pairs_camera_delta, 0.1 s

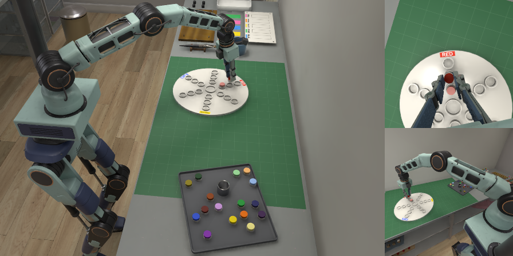R 178 -246 1662, 18 63 75, 46 62 -63, 24. Base. Camera 1867, 0 -72 -69

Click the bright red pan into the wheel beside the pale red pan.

position x=+0 y=+3 z=+3 rotation rx=-0.3 ry=-0.2 rz=-0.2 grip=-10 | base forward=+0 left=+0 turn_left=+0.0
